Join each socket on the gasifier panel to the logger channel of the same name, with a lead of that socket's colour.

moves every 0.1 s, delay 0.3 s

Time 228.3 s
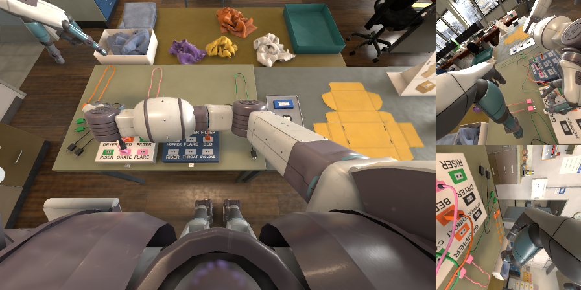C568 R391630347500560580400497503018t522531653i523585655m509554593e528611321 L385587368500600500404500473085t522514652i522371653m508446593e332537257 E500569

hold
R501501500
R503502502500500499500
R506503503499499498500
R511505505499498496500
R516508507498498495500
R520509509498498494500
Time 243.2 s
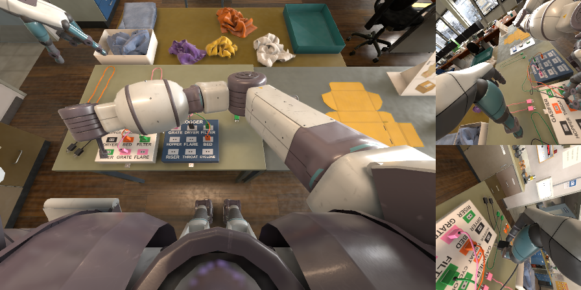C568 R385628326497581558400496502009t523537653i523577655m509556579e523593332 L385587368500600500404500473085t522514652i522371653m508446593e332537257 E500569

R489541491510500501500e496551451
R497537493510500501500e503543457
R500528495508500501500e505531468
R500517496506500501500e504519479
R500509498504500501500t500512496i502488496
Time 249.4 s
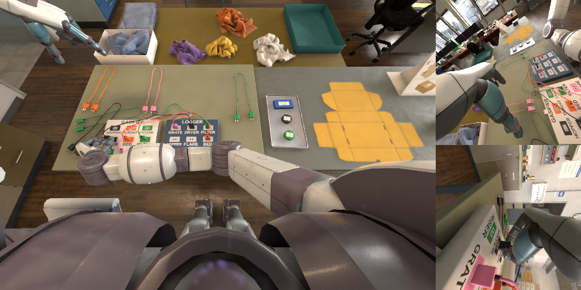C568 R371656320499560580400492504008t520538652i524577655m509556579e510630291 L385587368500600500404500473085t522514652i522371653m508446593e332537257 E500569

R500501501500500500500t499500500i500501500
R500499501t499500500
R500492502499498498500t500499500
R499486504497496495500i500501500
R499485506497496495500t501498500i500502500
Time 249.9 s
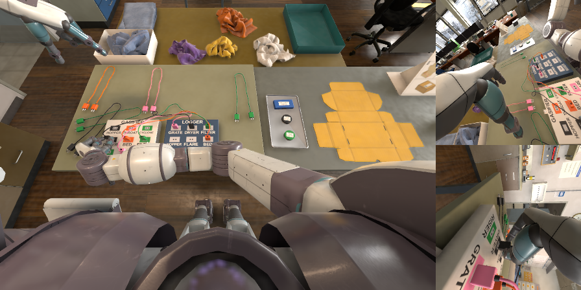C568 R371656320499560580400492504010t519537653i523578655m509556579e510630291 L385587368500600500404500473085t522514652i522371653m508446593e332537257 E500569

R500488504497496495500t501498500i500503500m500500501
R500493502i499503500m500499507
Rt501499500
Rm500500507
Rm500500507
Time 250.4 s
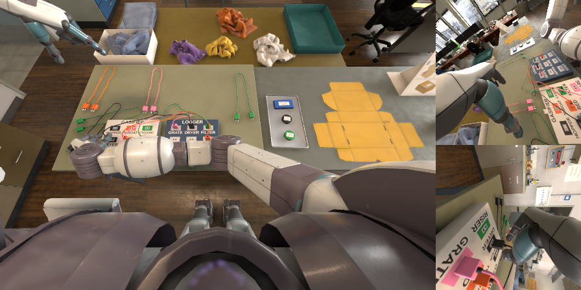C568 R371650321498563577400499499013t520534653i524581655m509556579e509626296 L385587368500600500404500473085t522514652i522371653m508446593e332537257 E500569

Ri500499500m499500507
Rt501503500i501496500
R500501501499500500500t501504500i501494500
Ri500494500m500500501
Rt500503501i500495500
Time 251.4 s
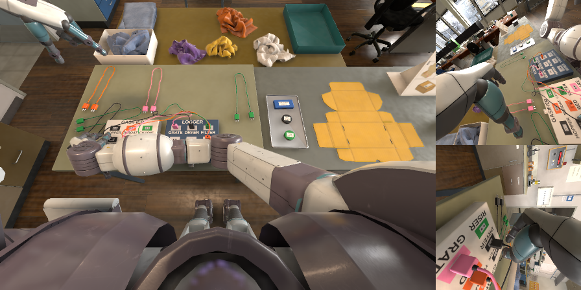C568 R371650322498565576400500498006t521538653i524575655m508554593e509626296 L385587368500600500404500473085t522514652i522371653m508446593e332537257 E500569

R501505500t500506500
R502508500t500506499i500498499
R503509500t501505499e503500501
R503511501t502507498i501491497m500500499e503501501
R503513503t503511497i502488496m500500496e504502500
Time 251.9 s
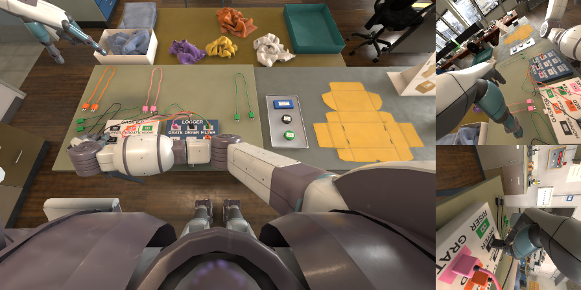C568 R371650322498564576400500498000t521545654i525568656m508554593e509626296 L385587368500600500404500473085t522514652i522371653m508446593e332537257 E500569

R504515503t504514496i503485495
R504514504t504515496m500500496
R505514504m500500496
R505513504499501498500m500500496
Ri502485495m500500496
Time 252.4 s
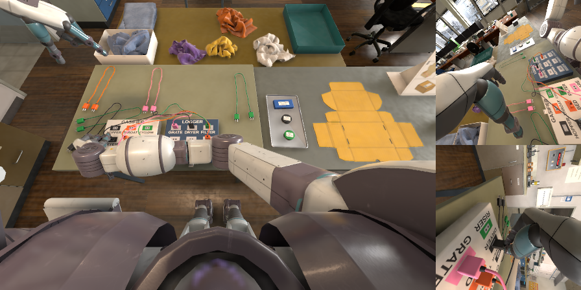C568 R371652322497564577400499498000t518547654i525566655m508554590e510626296 L385588368500600500404500473085t522514652i522371653m508446593e332537258 E500569

Rm500500496
hold
Rm501500496
hold
hold
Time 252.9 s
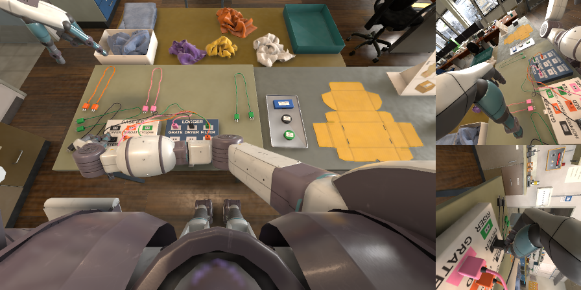C568 R371653322497564577400498498000t518548653i525567655m508554584e510627296 L385588368500600500404500473085t522514652i522371653m508446593e332538258 E500569

Rm500501498
hold
hold
hold
hold
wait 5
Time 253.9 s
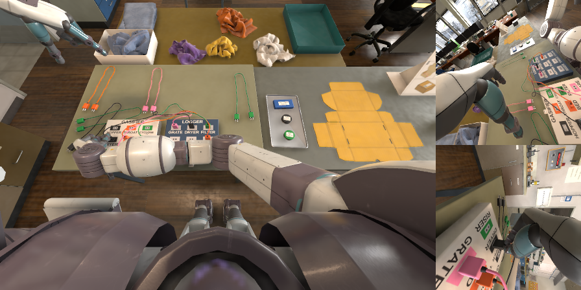C568 R371653322497564577400498498000t518548653i525567656m509556578e510627296 L385587368500600500404500473085t522514652i522371653m508446593e332537258 E500569

hold
R504510503
R503506502499500499500t505508498i502490497m500500503
R501503501t504495499i499505500m500499507
R500500500500500500500t504485500i498516500m500497510
R501493500t503483500i497521500m499499510
R501483501t501487500i497524498m499501508
R500471504t500495500i499509498m500500503
R500464507i500500499m500501502e494488513
R500464517i500496500e495482520
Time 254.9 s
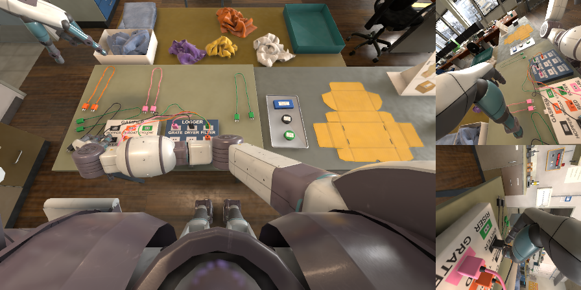C568 R371651321497564577400498497010t521535653i523579656m509553589e511627296 L385587368500600500404500473085t522514652i522371653m508446593e332537257 E500569

R499468528e497471533
R499475537i500498500e500467536
R500483540e503464537
R500492538e504472528
R500498532e504484516
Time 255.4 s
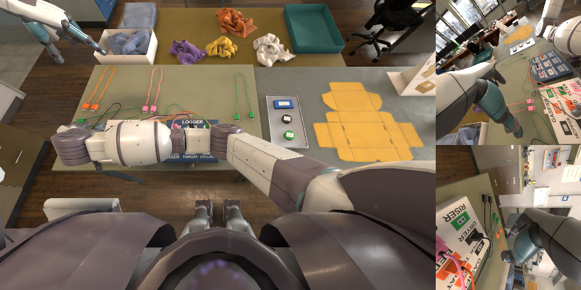C568 R371633328497564577400498498020t521530653i522587655m508555593e509618306 L385587368500600500404500473085t522514652i522371653m508446593e332537257 E500569

R500505520
R500506510
R500505504
R500503502
hold
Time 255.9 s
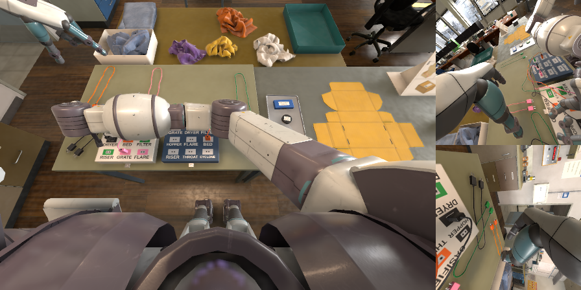C568 R371629346497564577400498498020t521530653i522586655m508555593e510606318 L385587368500600500404500473085t522514652i522371653m508446593e332537257 E500569

hold
hold
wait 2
B500497500
B499492500
B498485500
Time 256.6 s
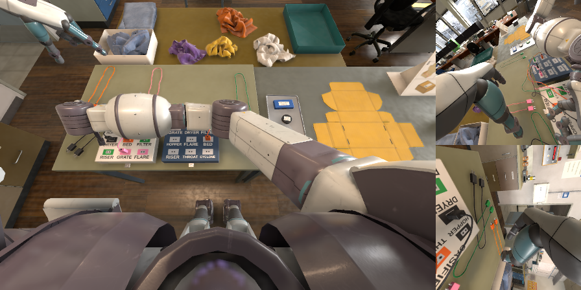C568 R371630347497564577400498498020t521530653i522586655m508555593e510606318 L385587368500600500404500473085t522514652i522371653m508446593e332537257 E500569

B497479501
B497474501
B497470501
B496467500
B496466500
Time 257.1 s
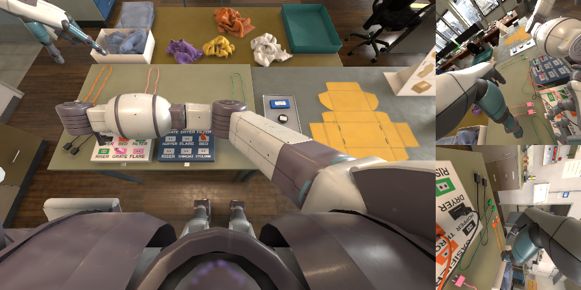C568 R371631347497564577400498498020t521530653i522586655m508555593e511606318 L385588368500600500404500473085t522514652i522371653m508446593e333537257 E500569

B496466501
B496466501
B497468501
B497472500
B497476500
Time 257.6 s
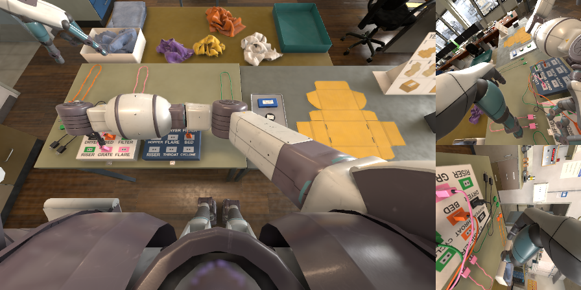C568 R371630347497564577400498498020t521530653i522586655m508555593e509606318 L385587368500600500404500473085t522514652i522371653m508446593e330537257 E500569

B498481500
B499487501
B499494501
hold
hold
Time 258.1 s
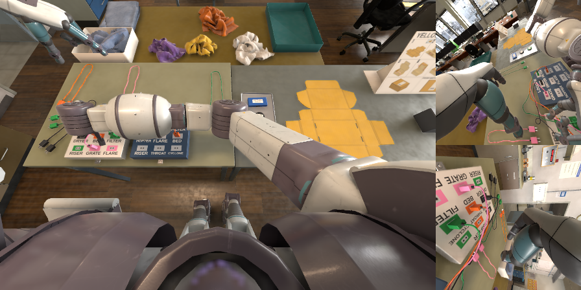C568 R370630347497564577400498498020t521530653i522586655m508555593e509606318 L385587368500600500404500473085t522514652i522371653m508446593e331537257 E500569

hold
hold
hold
hold
hold
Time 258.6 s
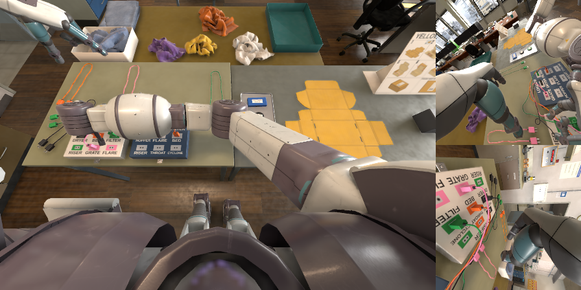C568 R371631347497564577400498498020t521530653i522586655m508555593e511606318 L385588368500600500404500473085t522514652i522371653m508446593e333537257 E500569

hold
hold
hold
hold
hold
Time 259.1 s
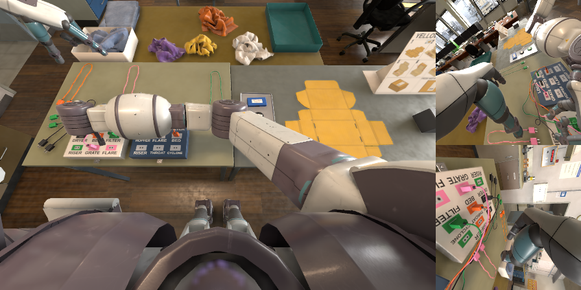C568 R371630347497564577400498498020t521530653i522586655m508555593e510606318 L385587368500600500404500473085t522514652i522371653m508446593e332537257 E500569

R502501501
R505503505499501499500
R511507511498502497500
R518509516498503496500e510496508
R525512521497504495500e515494511
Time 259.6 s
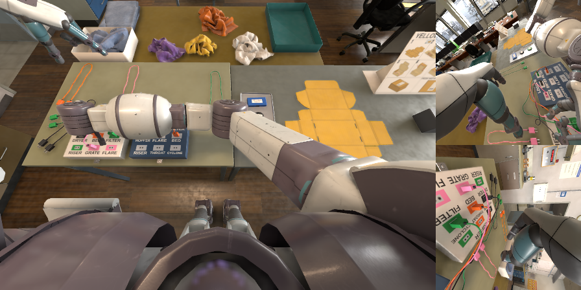C568 R371631348497564577400498498020t521530653i522586655m508555593e511606318 L385587368500600500404500473085t522514652i522371653m508446593e332537257 E500569

R532514526496505493500e518494513
R539516530495506492500e521494514
R545516534495507491500e525492515
R552514537494508490500e528488517
R559514539493509489500e531487517
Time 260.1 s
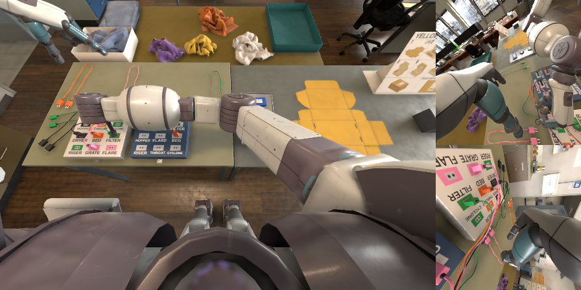C568 R385637358509568573400508505020t521530653i522586655m508555593e517604322 L385587368500600500404500473085t522514652i522371653m508446593e332537257 E500569

R565512540492510489500e534486518
R571508540491511488500e536483518
R576505539490511488500e539480518
R580500537490511488500e541477517
R583496533488512488500e543476515
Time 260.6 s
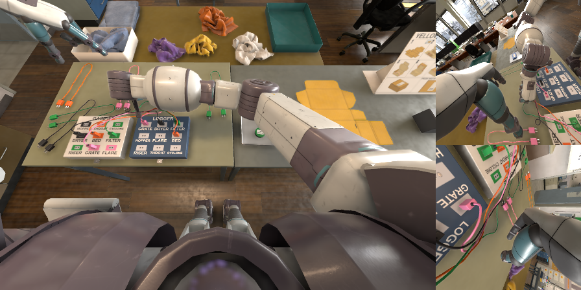C568 R417645379533572561406528518020t521530653i522586655m508555593e534599332 L385587368500600500404500473085t522514652i522371653m508446593e332537257 E500569

R584492529486512489500e544474513
R583490522484511491500e545473511
R577490514482509494500e545474508
R565493504480507497500e540478505
R549497495478504501500e533483502
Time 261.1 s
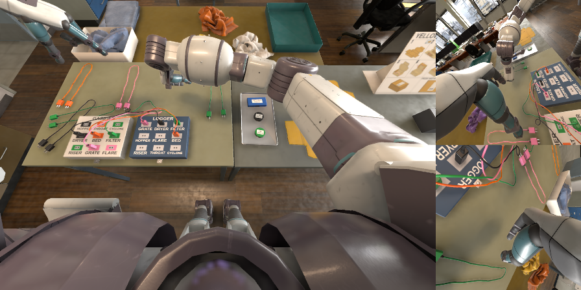C568 R462643396558573536419552527020t521530653i522586655m508555593e557587340 L385587368500600500404500473085t522514652i522371653m508446593e332537257 E500569

R533500488478502505500e527487499
R519503484479501509500e522491498
R510504482480501511500e518494498
R504505481481501513500e516498497
R500502483482501514500e515498497
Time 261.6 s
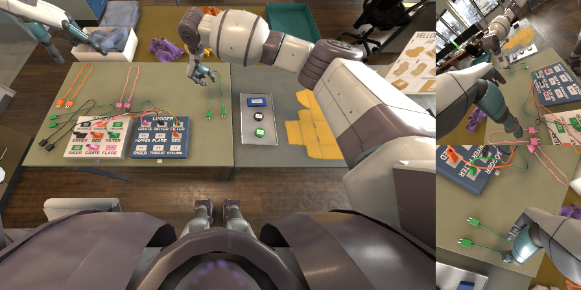C568 R490641393559581503419558512020t521530653i522586655m508555593e578576342 L385587368500600500404500473085t522514652i522371653m508446593e332537257 E500569

R498499484483502514500e513498497
R497497486485503514500e513500496
R497494489487503514500e513499496
R496492491488504514500e512499496
R496491494489504513500e510500496
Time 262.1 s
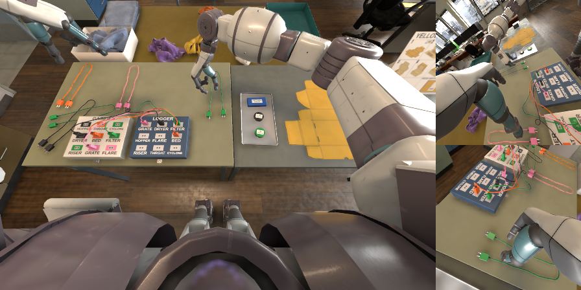C568 R491642383537589474408538497020t521530653i522586655m508555593e587574341 L385587368500600500404500473085t522514652i522371653m508446593e332537257 E500569

R497491497490504512500e509500496
R497491498492504511500e509500497
R498492499493504509500e508500497
R499492500494504508500e507500498
R499493501496503506500e505499498
